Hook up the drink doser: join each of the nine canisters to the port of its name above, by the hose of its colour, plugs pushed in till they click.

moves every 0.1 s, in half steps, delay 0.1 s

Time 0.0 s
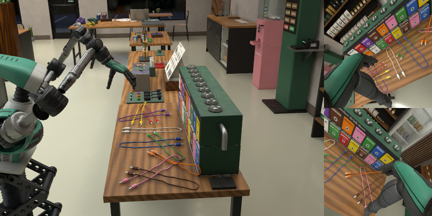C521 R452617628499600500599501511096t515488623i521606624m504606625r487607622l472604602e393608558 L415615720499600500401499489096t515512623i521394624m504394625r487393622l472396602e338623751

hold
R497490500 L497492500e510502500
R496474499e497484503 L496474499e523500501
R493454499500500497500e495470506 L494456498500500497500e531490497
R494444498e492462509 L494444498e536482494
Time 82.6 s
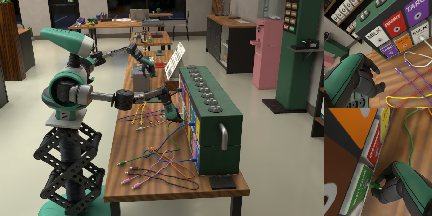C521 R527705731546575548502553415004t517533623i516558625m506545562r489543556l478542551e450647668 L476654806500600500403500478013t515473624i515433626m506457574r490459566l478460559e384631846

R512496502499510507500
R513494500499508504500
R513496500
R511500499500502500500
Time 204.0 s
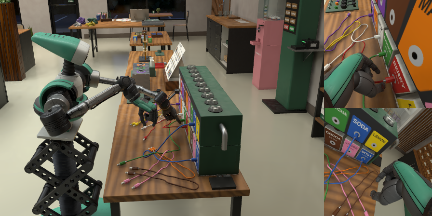C521 R484654603500600500599500487014t515527624i515567625m506543574r490540566l478539560e395629554 L521696710554583489511480403014t515473624i515433626m506456574r490460566l478460559e443651756

L444478536507556501500i500501500e459482612
L445484545507564501500e443480619
L445486548507568501500
L444490549508570499500
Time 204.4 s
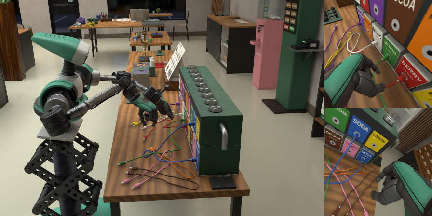C521 R484654603500600500599500487014t515527624i515567625m506543574r490540566l478539560e395629554 L509691718545584470467484407013t515473624i515433626m506456574r490460566l478460559e432647779

L445492551508570499500
L448494550507570498500
L451498550505570497500
L449502552505570497500
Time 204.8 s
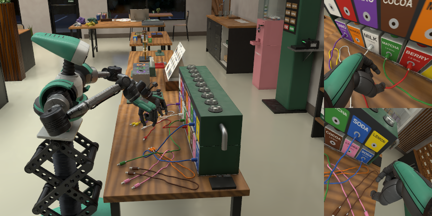C521 R484654603500600500599500487014t515527624i515567625m506543574r490540566l478539560e395629554 L499690727530586458431489428013t515473624i515433626m506456574r490460566l478460559e412643798

L449502552507570495500
L451504550505570494500
L452508549504570495500
L455510545504566495500
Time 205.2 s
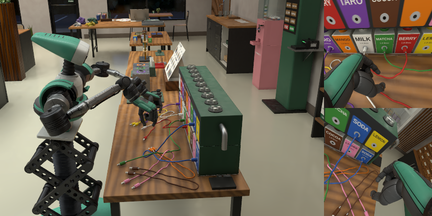C521 R484654603500600500599500487014t515527624i515567625m506543574r490540566l478539560e395629554 L486692737507587451403494475013t515473624i515433626m506456574r490460566l478460559e392639807

L457510542502564494500
L458514541501564493500
L458516541501564493500
L456522534501564493500
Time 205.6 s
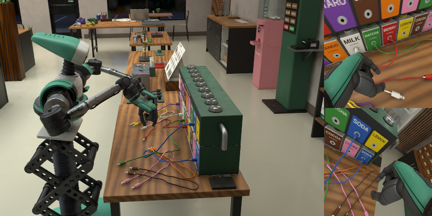C521 R484654603500600500599500487014t515527624i515567625m506543574r490540566l478539560e395629554 L477694746490588453402498518013t515473624i515433626m506456574r490460566l478460559e383636809

L456526528499566492500
L458532520498560493500
L461536512497548495500
L473530504500530497500
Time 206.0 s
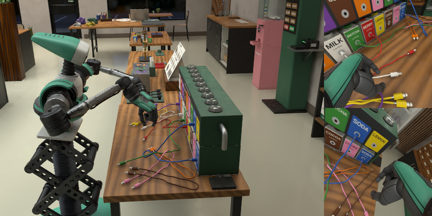C521 R484654603500600500599500487014t515527624i515567625m506543574r490540566l478539560e395629554 L468701751476588459416503555013t515473624i515433626m506456574r490460566l478460559e383637809

L486516501501514498500
hold
hold
hold
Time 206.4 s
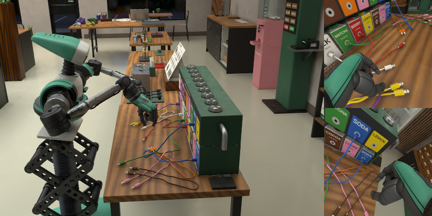C521 R484654603500600500599500487014t515527624i515567625m506543574r490540566l478539560e395629554 L466703751474588461420503560013t515473624i515433626m506456574r490460566l478460559e384638809

L485516487500502500500t500502500i500498500
L468532476500504500500
L464548475500504500500
L474552481500504500500
L486546489
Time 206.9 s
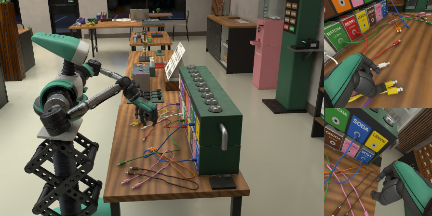C521 R484654603500600500599500487014t515527624i515567625m506543574r490540566l478539560e396629554 L461710747474588461421503561016t515475624i515432626m506456574r490460566l478460559e383639809

L495536496
L496534499
L496530502t496505502i500504500
Lt499502501i500506500
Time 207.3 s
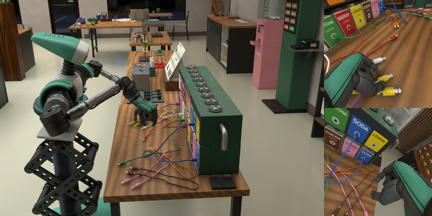C521 R484654603500600500599500487014t515527624i515567625m506543574r490540566l478539560e396629554 L459716746473588461422503562015t517473624i515432626m506456574r490460566l478460559e384640808

hold
L498508499i501506500
Li501506500
Li501506500
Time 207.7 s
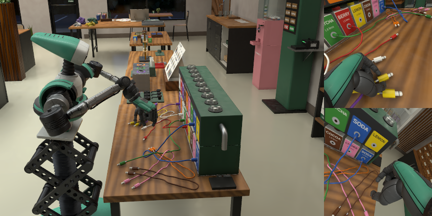C521 R484654603500600500599500487014t515527624i515567625m506543574r490540566l478539560e396629554 L460716747473588462422503562010t518472624i516438626m506456574r490460566l478460559e385641808

Li501506500
Li501506500
Lt497500500i500504500
Lt498489497i502512495m500500499r500500499
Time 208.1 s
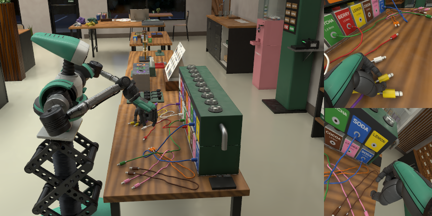C521 R484654603500600500599500487014t515527624i515567625m506543574r490540566l478539560e395629554 L460716747473588462422503562008t518473624i517444627m506456574r490460566l478460559e385641808

Lt499477493i503522489m500500497r500500497l501500498
Lt501468488i506529484
Li504527485m500500497r500500497l501499497
Li503528485m500500497r500500497
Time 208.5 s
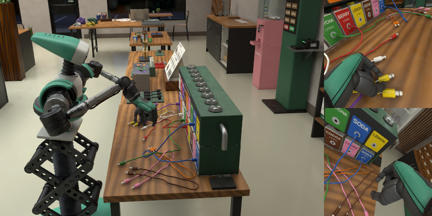C521 R484654603500600500599500487014t515527624i515567625m506543574r490540566l478539560e396629554 L459716747473588462422503562005t518471624i517446625m506456571r490460563l479460557e385641808

Lm500500497l501500498
Lm500500497r500500497l500500498
hold
Lm500500497r500499497l500500498
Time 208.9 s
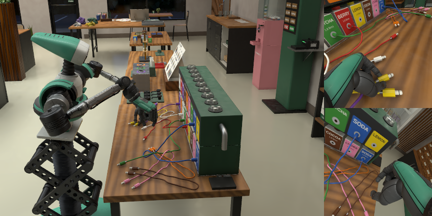C521 R484654603500600500599500487014t515527624i515567625m506543574r490540566l478539560e396629554 L459717747473588462422503562005t519471624i517446625m507456567r490460559l479460554e385641808

hold
Lm500500497r500499498l500499498
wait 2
L501482496m500499498r500499499l500499499
L504454493500496500500
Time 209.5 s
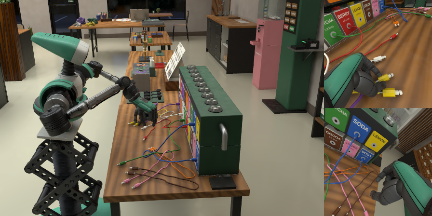C521 R484654603500600500599500487014t515527624i515567625m506543574r490540566l478539560e395629554 L459715746473588462422503562005t518471624i517446625m507455563r490458557l478458552e384640809

L514422486500482503500t501473490i505526487
L521406478504466508500t500481494i503518492r499499499l500500499
L527398470505452509500t500485496i502515494
L532400464505446512500t500481494i503518492
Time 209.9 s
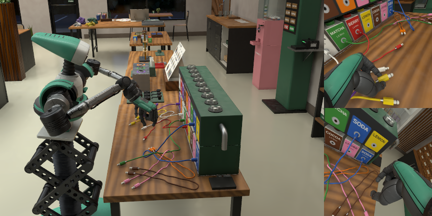C521 R484654603500600500599500487014t515527624i515567625m506543574r490540566l478539560e395629554 L463699742477588459411498545006t517471624i516445626m507455563r490458556l478458551e380636809

L536406460503442515500t501478493i504521491
L539414457502442517500t502475491i505524489r500499500
L541426454500440516500t503472490i505526487
L542436452498438514500t503470488i506529484
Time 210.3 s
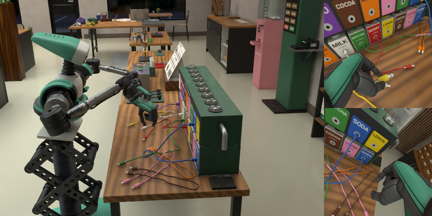C521 R484654603500600500599500487014t515527624i515567625m506543574r490540566l478539560e396629554 L472680732487587453401487502005t517470624i516445626m507455563r490457556l478458551e385636809

L539450449497438516500
L539462447496440517500e586504478
L539478444494440516500
L539492444494440513500
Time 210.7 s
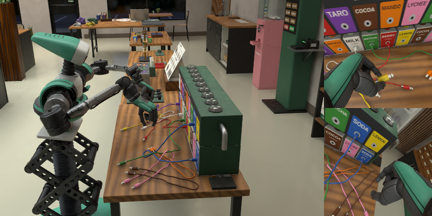C521 R484654603500600500599500487014t515527624i515567625m506543574r490540566l478539560e395628554 L481673722499585447411476462005t517470624i516445625m507455563r490457556l478458551e402637804

L537508443491440514500
L537516440490440512500
L537528437490440512500t503473490i505526487
L535536436488440511500t503477492i504522490
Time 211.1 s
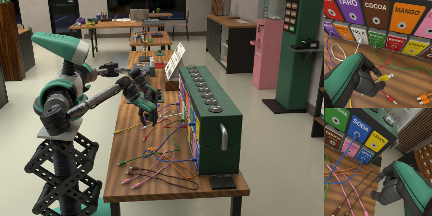C521 R484654603500600500599500487014t515527624i515567625m506543574r490540566l478539560e395628554 L489677709514582445436465432005t517470624i516445626m507455563r490457556l478458551e420640793

L535544436487440510500t502485495i502515494r500500499e577520423
L538552435485440508500t502486496i502513495
L541558435486440507500
L544562435485440506500t502483495i503517493
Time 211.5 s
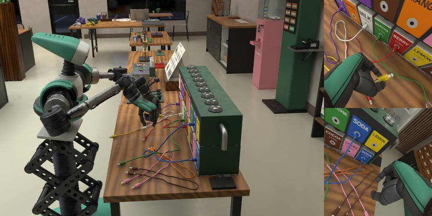C521 R484654603500600500599500487014t515527624i515567625m506543574r490540566l478539560e396629554 L497686698530579446466457417006t517471624i516444626m507455563r490457555l478458550e434646776

L548566436485440503500t503480493i504520491
L553570440486442501500t503477492i504523489
L564566451489454501500t503474491i505525488e527526408
L574556468492468501500t504471489i506528486e520514420
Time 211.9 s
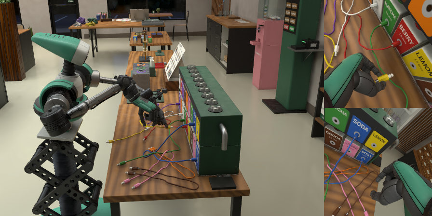C521 R484654603500600500599500487014t515527624i515567625m506543574r490540566l478539560e396629554 L510701685549575455502448415005t517470624i517445626m507455563r490457555l478458550e442653757

L574538489496484499500t503470488i505529485e512504442
L563526503t504470488e508502462
L540510508
hold
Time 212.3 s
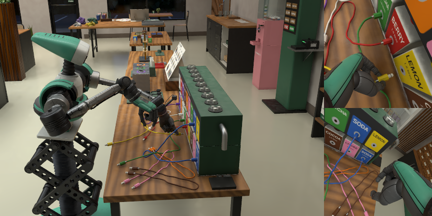C521 R484654603500600500599500487014t515527624i515567625m506543574r490540566l478539560e396629554 L520706685551574457506447415005t518470624i516445626m507455563r490457555l478458550e444654747

Lt503474490i505527487
Lt502482494i503519492
Lt501487496i502514494
L506500502
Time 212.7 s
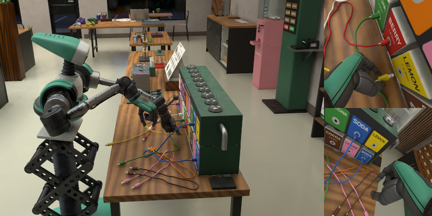C521 R484654603500600500599500487014t515527624i515567625m506543574r490540566l478539560e396629554 L521706685551574457505447415005t518470624i520444626m507455563r490457555l478458550e444654747

L520502504t502487496i499516493
L529502503t503487496i502515494
L526500503
L517498501
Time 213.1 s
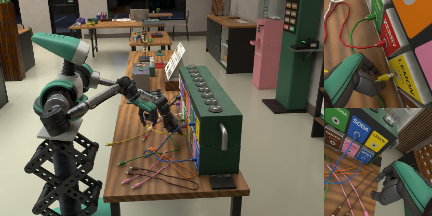C521 R484654603500600500599500487014t515527624i515567625m506543574r490540566l478539560e396629554 L525706685551574457505447415005t519470624i516444626m507455563r490457555l478458550e444654745

L514498502
L510498500
Lt501485496i503516494
Lt502482494i504519492
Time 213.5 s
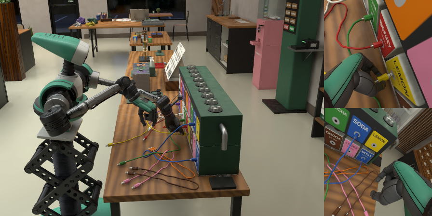C521 R484654603500600500599500487014t515527624i515567625m506543574r490540566l478539560e396629554 L527706685551574457505447415005t518470624i516444626m507455563r490457555l478458550e444653743

Lt502479493i504522490
Lt503477492i503526488
L503498497498500499500t504473489i498531483
L503500497500498500500t507469487i504533482
